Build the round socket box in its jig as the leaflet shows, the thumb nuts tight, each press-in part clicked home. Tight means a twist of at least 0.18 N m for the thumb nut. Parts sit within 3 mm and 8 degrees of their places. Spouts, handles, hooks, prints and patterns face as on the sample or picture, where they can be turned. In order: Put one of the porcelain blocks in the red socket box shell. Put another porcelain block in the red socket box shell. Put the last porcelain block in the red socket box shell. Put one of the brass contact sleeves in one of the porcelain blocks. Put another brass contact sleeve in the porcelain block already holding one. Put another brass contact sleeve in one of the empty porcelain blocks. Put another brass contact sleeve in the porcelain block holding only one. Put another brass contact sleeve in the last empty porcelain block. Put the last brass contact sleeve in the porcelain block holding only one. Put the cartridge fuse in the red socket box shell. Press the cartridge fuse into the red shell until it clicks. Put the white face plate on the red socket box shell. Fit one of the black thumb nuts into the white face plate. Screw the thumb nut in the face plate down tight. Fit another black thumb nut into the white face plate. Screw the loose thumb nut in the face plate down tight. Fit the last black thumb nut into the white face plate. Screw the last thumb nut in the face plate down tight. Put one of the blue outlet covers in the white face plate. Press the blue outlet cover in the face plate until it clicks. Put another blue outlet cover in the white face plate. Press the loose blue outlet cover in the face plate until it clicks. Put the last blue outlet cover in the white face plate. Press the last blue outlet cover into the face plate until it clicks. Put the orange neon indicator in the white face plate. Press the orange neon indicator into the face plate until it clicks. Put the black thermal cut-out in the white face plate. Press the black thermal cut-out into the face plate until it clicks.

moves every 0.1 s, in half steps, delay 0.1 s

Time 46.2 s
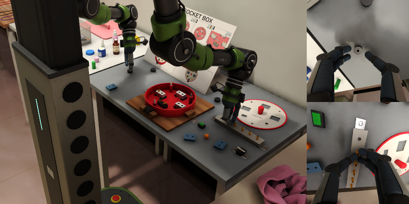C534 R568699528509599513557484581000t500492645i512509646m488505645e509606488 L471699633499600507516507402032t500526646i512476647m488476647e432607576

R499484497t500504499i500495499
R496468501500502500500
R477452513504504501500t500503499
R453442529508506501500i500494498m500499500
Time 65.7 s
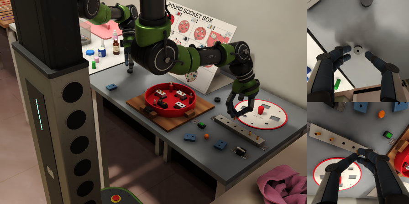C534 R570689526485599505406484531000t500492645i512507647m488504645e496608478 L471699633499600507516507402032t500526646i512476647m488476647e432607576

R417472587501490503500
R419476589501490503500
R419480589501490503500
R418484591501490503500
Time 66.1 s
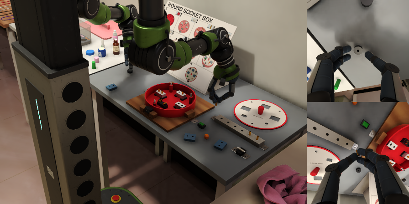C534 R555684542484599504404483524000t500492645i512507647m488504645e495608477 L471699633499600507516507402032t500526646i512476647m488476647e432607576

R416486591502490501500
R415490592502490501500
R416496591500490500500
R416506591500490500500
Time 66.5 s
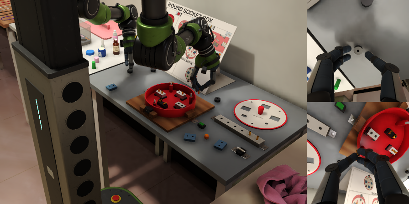C534 R540682559484599503403484518000t500492645i512507647m488504645e497608482 L471699633499600507516507402032t500526646i512476647m488476647e432607576

R420516585500488500500
R435532571500488500500
R454544550500490500500
R474538527
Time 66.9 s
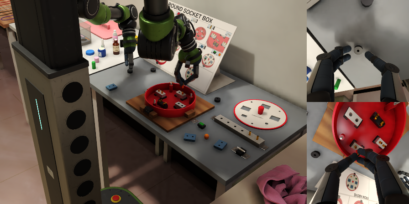C534 R527686574484599501402484511000t500492645i512507647m488504645e499607492 L471699633499600506516507402032t500526646i512476647m488476647e432607576

R491522510
hold
hold
hold
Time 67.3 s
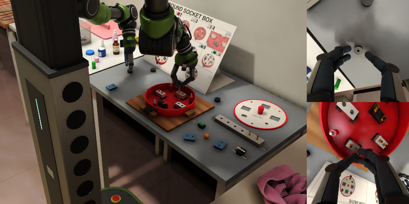C534 R525690576484599501402484510000t500492645i512507647m488504645e499606497 L471699633499600506516507402032t500526646i512476647m488476647e432607576

hold
hold
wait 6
R497502497501500498500
R497504495
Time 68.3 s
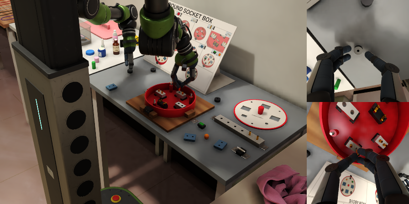C534 R525690576484599501402484510000t500492645i512507647m488504645e499606497 L471699633499600506516507402032t500526646i512476647m488476647e432607576

R497506495
R499506496502500501500
R499510497
R499512497
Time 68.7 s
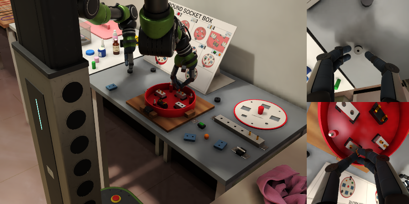C534 R525691576485599502402485510000t500492645i512507647m488504645e499606496 L471699633499600506516507402032t500526646i512476647m488476647e432607576

hold
R501502498
hold
hold
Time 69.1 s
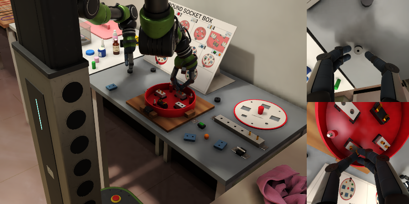C534 R525693576485599502402485510000t500492645i512507647m488504645e499606497 L471699633499600506516507402032t500526646i512476647m488476647e432607576

hold
R499502497
R499504497t500502500i500494498
R499504497t500501500i500498499
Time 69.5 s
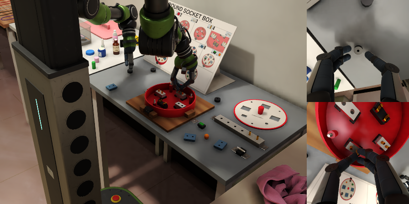C534 R525693576485599502402485510000t500492645i512507647m488504645e499606497 L471699633499600506516507402032t500526646i512476647m488476647e432607576

Rt500499500i500501500m500501500
Rt500498499i500503500m500503500
Rt500497499i500503499m500504500
Rt500496500i500504500m500505501
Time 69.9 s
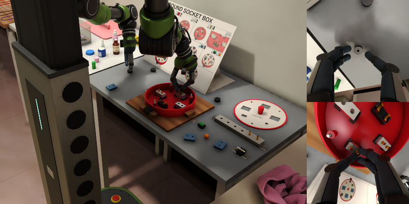C534 R525693576485599502402485510000t500490645i512510647m488505645e499606497 L471699633499600506516507402032t500526646i512476647m488476647e432607576

Rt500495501i500505500m500507501
Rm500506501
Ri500502500m500505501
Rt500499500
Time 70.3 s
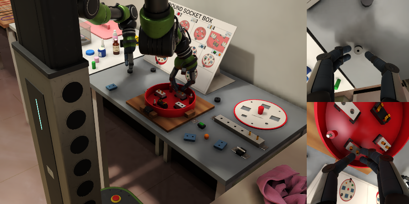C534 R525693576485599502402485510011t500485646i512514647m488512646e499606497 L471699633499600506516507402032t500526646i512476647m488476647e432607576

R501498498
R501486498m500501500
R504474493
R524466470
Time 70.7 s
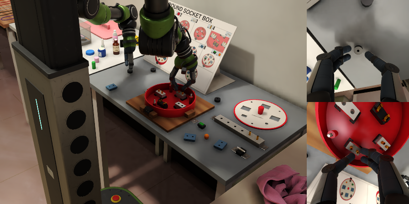C534 R525692576485599502402485510012t500485646i512514647m488513647e499606497 L471699633499600506516507402032t500526646i512476647m488476647e432607576

R550468443t500498500i500501499m500502500
R571474418
R583480407t500499500
R586486402i500501500
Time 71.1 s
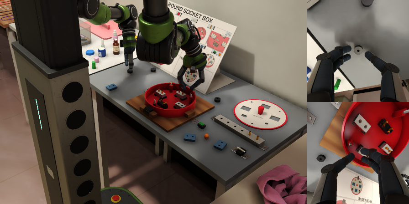C534 R534687566484599502402484510015t500483646i512515646m488515647e498607488 L471699633499600506516507402032t500526646i512476647m488476647e432607576

R588492402
R586494402
R588496402
R586498402
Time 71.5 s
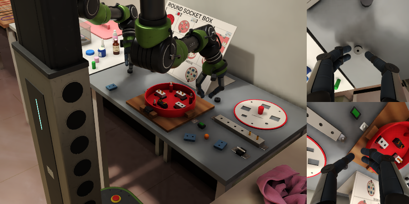C534 R550685548484599502402484510015t500483646i512515646m488515647e496608479 L471699633499600506516507402032t500526646i512476647m488476647e432607576

R586502402
R588506402
R588508402
R588514404
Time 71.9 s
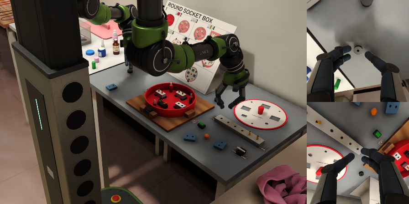C534 R566686530484599502402484510015t500483646i512515646m488515647e493608476 L471699633499600506516507402032t500526646i512476647m488476647e432607576

R583520407
R572530420
R556538436
R533532462
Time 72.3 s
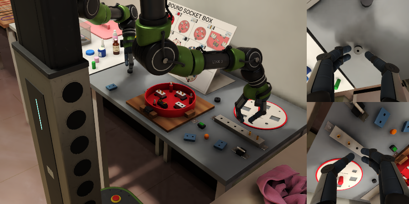C534 R580690514484599502402484510015t500483646i512515646m488515647e496608478 L471699633499600507516507402032t500526646i512476647m488476647e432607576

R514520483
hold
hold
hold
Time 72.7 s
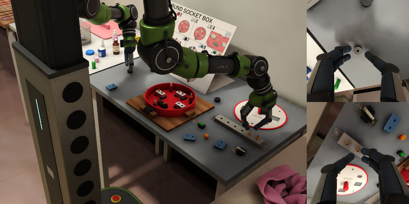C534 R583694511484599502402484510015t500483646i512515646m488515647e500608479 L471699633499600507516507402032t500526646i512476647m488476647e432607576

hold
hold
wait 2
R498508499500498500500
R498516499
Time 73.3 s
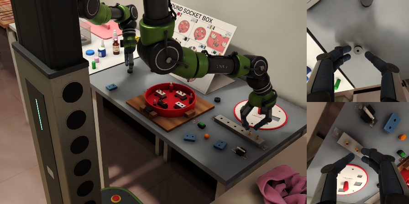C534 R583694511485599502402484510015t500483646i512515646m488515647e500608479 L471699633499600507516507402032t500526646i512476647m488476647e432607576

R498522499
R498522499t500504500i500497500m500496500
R498518499t500505500i500496500m500495500
Rt500505500i500496500m500495500
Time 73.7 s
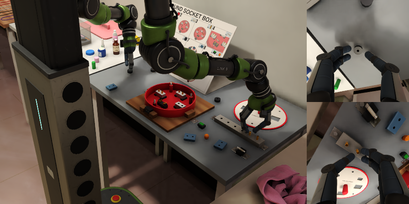C534 R583698511484599502402484509012t500485646i512514646m488514647e501608480 L471699633499600507516507402032t500526646i512476647m488476647e432607576

R499504497t500505500i500496500m500495500
Rt500505500i500496500m500495500
Rt500505500i500496500m500495500
Rt500502500i500495500m500495500
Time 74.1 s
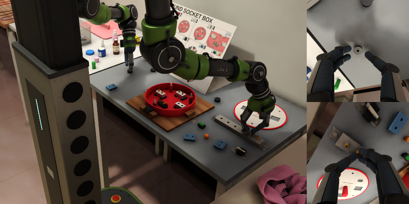C534 R583699511484599502402484509001t500491646i512510647m488508647e501608480 L471699633499600507516507402032t500526646i512476647m488476647e432607576

Rt500503499i500498499m500498499
Rt500505497i500496498m500498498
hold
R500496500t500506498i500494498m500497499
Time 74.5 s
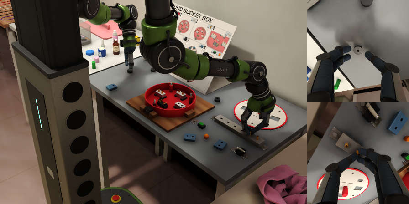C534 R583699511484599502402484509000t500493645i512510647m488504645e501608480 L471699633499600507516507402032t500526646i512476647m488476647e432607576

R498484499i500493498
R495468503
R474450517500496500500
R449440534500492500500
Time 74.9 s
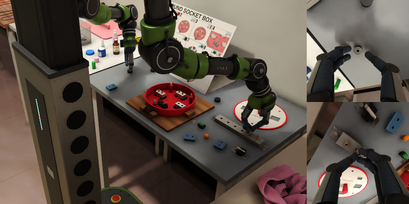C534 R583696512485599502402484509000t500493645i512510647m488503645e500608480 L471699633499600507516507402032t500526646i512476647m488476647e432607576

R423444551500490500500
R407456560500488500500
R399468566500488500500
R396476567499488502500
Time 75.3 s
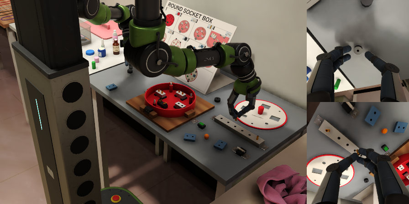C534 R569686521485599500401485502000t500493645i512510647m488503646e491608475 L471699633499600507516507402032t500526646i512476647m488476647e432607576

R396484569499488502500
R396488569502488501500
R395494571502488501500
R393500570501488503500
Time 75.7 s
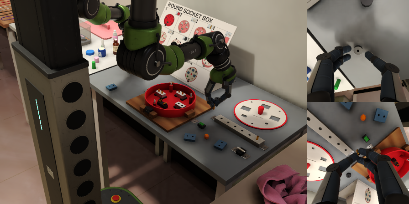C534 R551683534486599499401486495000t500493645i512510647m488503646e488607469 L471699633499600507516507402032t500526646i512476647m488476647e432607576

R394508569501488503500
R398516568501490503500
R414530556502490501500
R433538544501490503500
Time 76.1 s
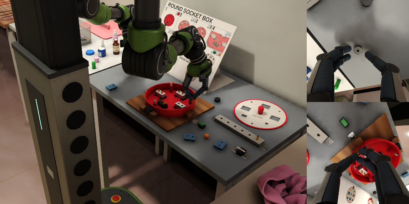C534 R532685547485599498402485488000t500493645i512510647m488503646e490607468 L471699633499600507516507402032t500526646i512476647m488476647e432607576

R460534525501492503500
R482520511
Rt500503499m500499500
R498502499500500500500t500502499i500494497m500501500
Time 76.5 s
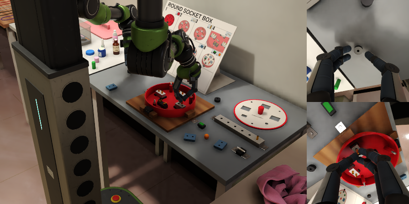C534 R525690551485599497403485484000t500493646i512510647m488503646e493608470 L471699633499600506516507402032t500526646i512476647m488476647e432607576

R501500498
Ri500495498
Rm500499500
hold
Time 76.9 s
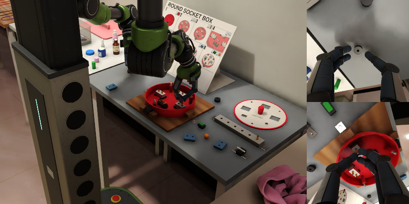C534 R525690551485599497403485484000t500492646i512509647m488504646e493608471 L471699633499600506516507402032t500526646i512476647m488476647e432607576

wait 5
R499502497
R501504498
R501504498
R500506500
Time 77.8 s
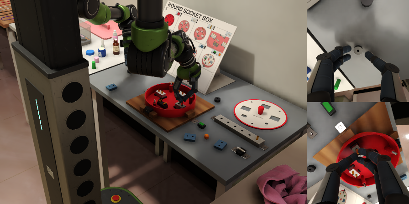C534 R525691551485599497403485484000t500492646i512509647m488504646e493608471 L471699633499600506516507402032t500526646i512476647m488476647e432607576

R498508499
R498510499
R499508497
hold
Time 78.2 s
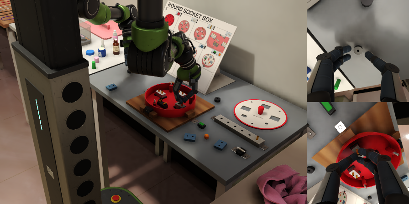C534 R526692551485599497403485484000t500492646i512509647m488504646e493608471 L471699633499600506516507402032t500526646i512476647m488476647e432607576

hold
hold
R501502498
R500504500t500502499i500496499
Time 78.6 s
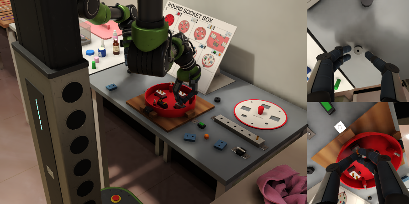C534 R526693551485599497403485484000t500492646i512509647m488504646e493608472 L471699633499600506516507402032t500526646i512476647m488476647e432607576

R500504500t500501500i500499500
Rt500499500i500501500m500501500
R499500497t500498500i500502500m500503500
Rt500496500i500503500m500504500
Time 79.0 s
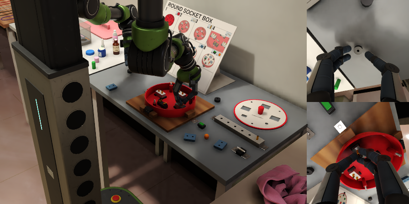C534 R526694551485599497403485484000t500492646i512510647m488504646e493608472 L471699633499600506516507402032t500526646i512476647m488476647e432607576

Rt500495499i500504499m500505500
Rt500494500i500504500m500507501
Rt500496500i500502500m500507501
Rt500498500
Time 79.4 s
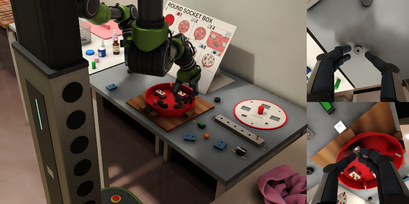C534 R526694551485599497403485484008t500487645i512514647m488509646e493608472 L471699633499600506516507402032t500526646i512476647m488476647e432607576

hold
R499496497
R499486497
R504474495
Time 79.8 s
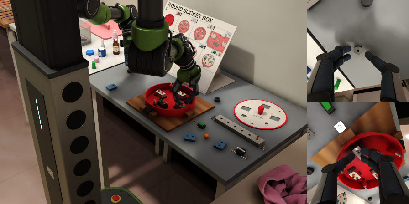C534 R526694551485599497403485484012t500485646i512515647m488514647e493608472 L471699633499600506516507402032t500526646i512476647m488476647e432607576

R526468479500504500500
R553468460502508501500t500499500i500501500m500502500
R575474442500510500500
R589480432500510500500t500499500
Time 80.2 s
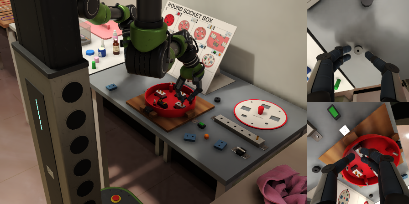C534 R530689548485599498402484486013t500485645i512515647m488514647e492607469 L471699633499600506516507402032t500526646i512476647m488476647e432607576

R594486430500510500500
R595490428501510498500
R595494428499510497500
R594496430499510497500
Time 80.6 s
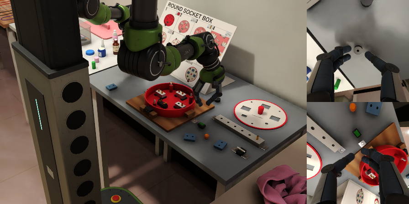C534 R546686536484599499402484492015t500484646i512515647m488516647e488607468 L471699633499600506516507402032t500526646i512476647m488476647e432607576

R596498430498510499500
R594502430500510500500
R597506428501510498500
R595508428499510497500
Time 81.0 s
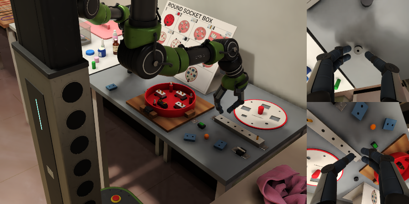C534 R564686523483599500401483498015t500484646i512515647m488516647e488608473 L471699633499600506516507402032t500526646i512476647m488476647e432607576

R594514430499510497500
R589520432498510499500
R575530442498510499500
R558536458499510497500
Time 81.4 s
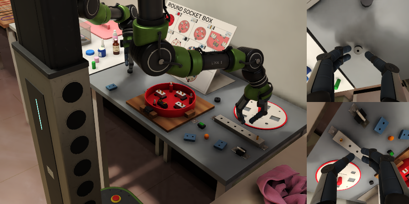C534 R581688511484599501401484505015t500484646i512515647m488516647e496608478 L471699633499600507516507402032t500526646i512476647m488476647e432607576

R531532474
R513518487
R501506496
R498500499500500500500
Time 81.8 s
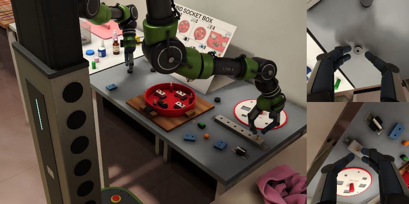C534 R589694505484599502402484509015t500484646i512515647m488516647e502608480 L471699633499600507516507402032t500526646i512476647m488476647e432607576

hold
hold
hold
hold
hold
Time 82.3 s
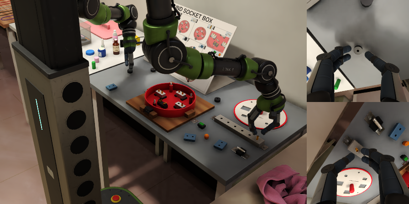C534 R589694505484599501402484509015t500484646i512515647m488516647e503608480 L471699633499600507516507402032t500526646i512476647m488476647e432607576

R498506499
R499516497
R501522498
R499522497t500504500i500495500m500495500
R498516499t500505500i500494500
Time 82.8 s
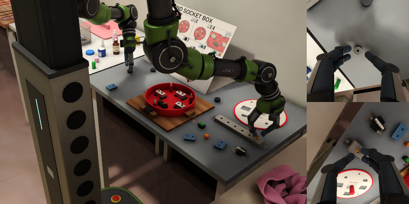C534 R589697505484599501402484509015t500484646i512515647m488516647e504607480 L471699633499600507516507402032t500526646i512476647m488476647e432607576

R498510499t500505500i500494500m500494500
Rt500505500i500494500m500494500
Rt500505500i500494500m500494500
Rt500505500m500494500
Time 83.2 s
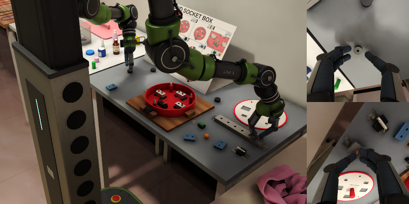C534 R589699505484599501402484509004t500489646i512509647m488510647e505607481 L471699633499600507516507402032t500526646i512476647m488476647e432607576

Rt500502499i500497498m500498499
Rt500504497i500494497m500498498
Rt500504497
Rt500506498i500493498m500497499
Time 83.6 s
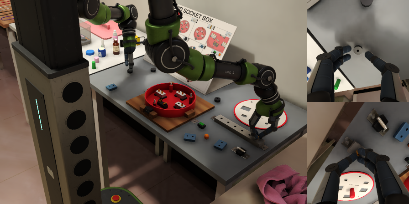C534 R589699505484599501402484509000t500491645i512508647m488505646e505607481 L471699633499600507516507402032t500526646i512476647m488476647e432607576

R498496499i500493497
R498484499
R493468502
R470456520
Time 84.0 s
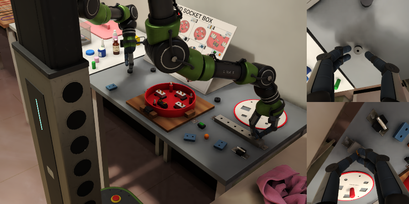C534 R589698505484599501402484509000t500492645i512508647m488503645e504607481 L471699633499600507516507402032t500526646i512476647m488476647e432607576

R440452542
R418456560
R404462568
R401468573
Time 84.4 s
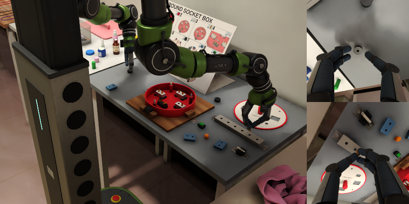C534 R580690511485599501402485509000t500492645i512508647m488503645e496608478 L471699633499600507516507402032t500526646i512476647m488476647e432607576

R401472573
R401476573
R398478574
R398482574
